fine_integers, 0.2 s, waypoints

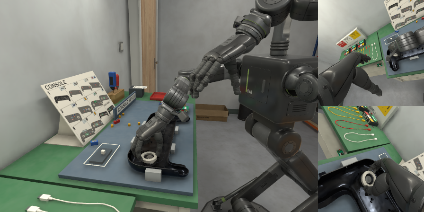R 566 165 50, 0 0 -100, 98 22 0, 48, tips 15 15 124, 24 77 125, 6 78 125, -10 43 56, -22 41 51. L 404 297 313, 0 0 -100, -100 0 0, 96, tips 15 12 123, 21 -106 124, 4 -106 125, -13 -107 122, -28 -104 102. Base. Camera 607 736 428, -13 -94 -32, -99 13 1
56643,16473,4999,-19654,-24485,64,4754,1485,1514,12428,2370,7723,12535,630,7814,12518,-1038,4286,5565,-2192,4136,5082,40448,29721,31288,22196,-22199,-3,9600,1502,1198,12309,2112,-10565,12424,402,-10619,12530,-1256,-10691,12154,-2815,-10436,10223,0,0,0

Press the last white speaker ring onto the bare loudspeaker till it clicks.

56703,16429,4636,-19663,-24477,-11,3259,1602,3519,12087,2275,6582,12355,597,6737,12284,-1062,4318,5545,-2149,4132,5078,40440,29673,31308,22201,-22205,-1,9600,1501,1197,12309,2112,-10565,12424,402,-10619,12530,-1257,-10691,12154,-2816,-10436,10223,-4,-8,2
